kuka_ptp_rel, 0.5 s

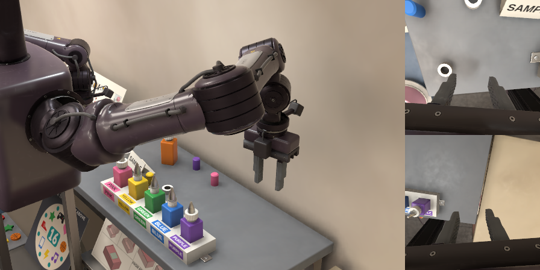R joints 133 56 -131 105 -81 21 119, 465 -321 247, 0 0 -100, 23 -97 0, 42. L joints 111 78 -129 114 -72 -3 -67, 380 372 86, -1 0 -100, -20 -98 0, 52. Torso joints 805. Base. Camera -328 -1072 920, 56 69 -46, 78 -63 0

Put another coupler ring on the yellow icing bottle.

R: PTP_REL {A1 -0.20, A2 0.06, A3 -0.07, A4 0.07, A5 0.23, A6 -0.19, A7 0.07}
L: PTP_REL {A1 -8.60, A2 4.79, A3 4.78, A4 -9.02, A5 3.39, A6 -0.38, A7 16.77}
SET_torso({t1 2.0})
